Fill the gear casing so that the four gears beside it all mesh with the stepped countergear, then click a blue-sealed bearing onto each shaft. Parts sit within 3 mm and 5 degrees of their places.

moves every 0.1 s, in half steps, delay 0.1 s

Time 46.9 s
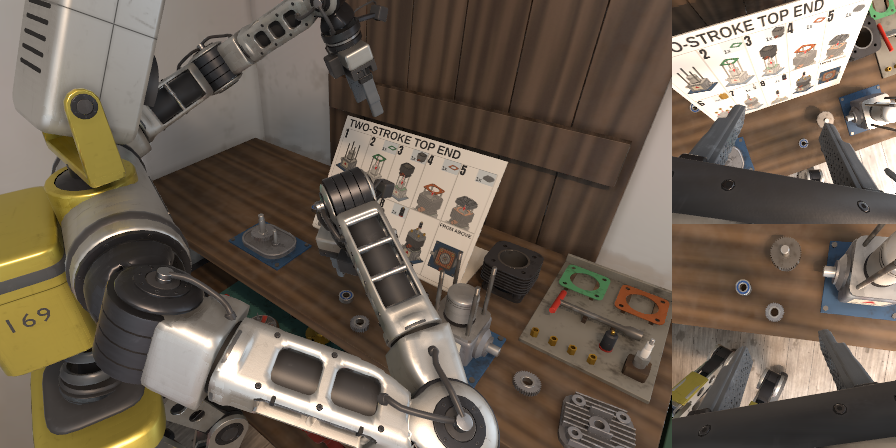C534 R509623388514593534592500461066e520600305 L516575458536593512530500405074e440560478

R499500503 B502500478
B501500488
R499500503 L499500503
hold
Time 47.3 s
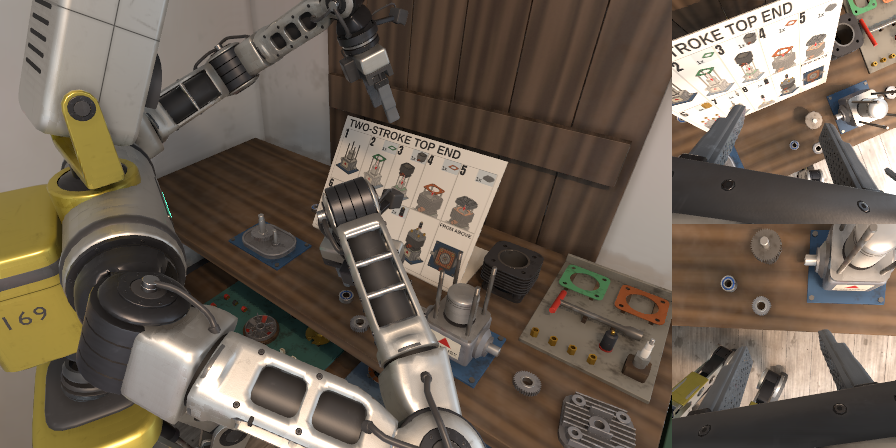C534 R510623384516593533590500457066e518600301 L521575453537593510526500403074e445560477

L498500501
hold
hold
hold
R530512492500494500500 L488514523500502500500e476498518
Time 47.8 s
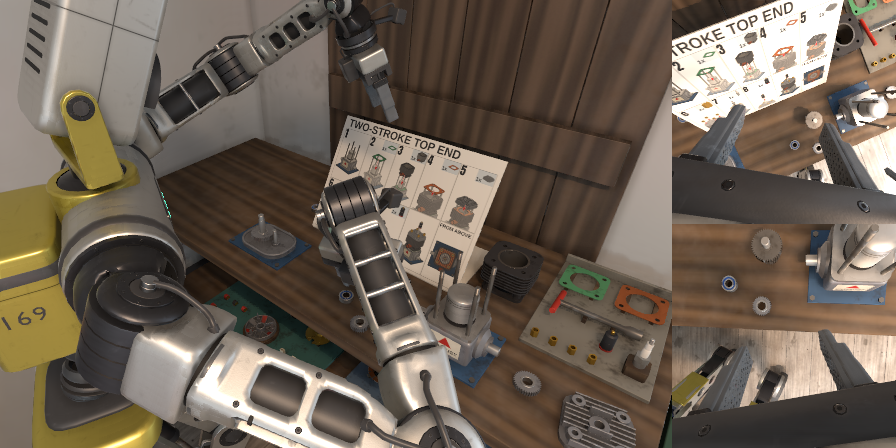C534 R510623384516593533590500457066e518600302 L520575454537593510526500403074e445561477

R560524484500486500500 L475528549500506500500e454506536
R580532479500482500500 L466538568500508500500
R591536478500480500500 L460544579500510500500
R594538476500480500500 L459546581500510500500
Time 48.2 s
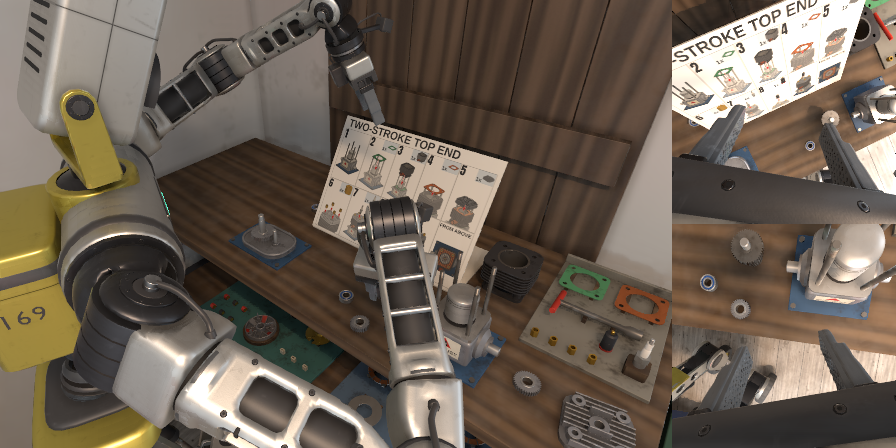C534 R524629380512593534594500467066e515600294 L515582465537592508522500402074e437563484

R593538474500480500500 L459546581500510500500
R595538473500480500500 L459546581500510500500
R594536476501480497500 L457546582500510500500
R593536477501478497500 L457546582500510500500
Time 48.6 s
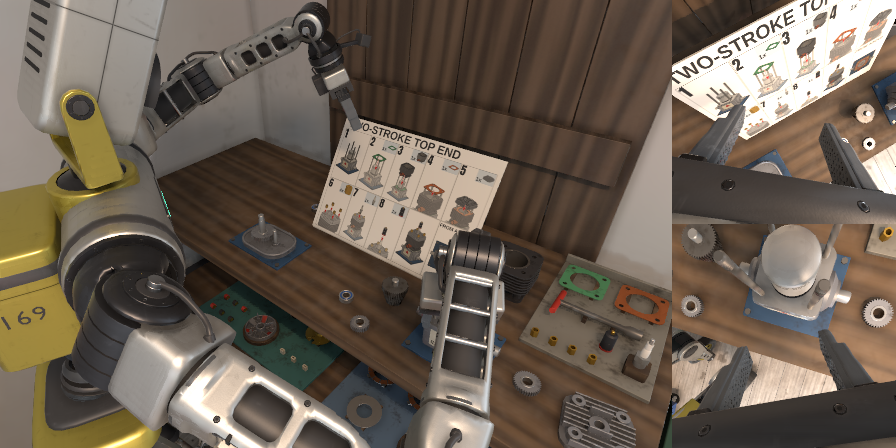C534 R546637374506593536598501482066e513601290 L506592484538592505514500401074e422571492

R594538476499478498500 L457546582501508502500
R594538476500480500500 L459546581501508502500
R593540477500480500500 L459546581500510500500
R582546483499480498500 L457546582500510500500
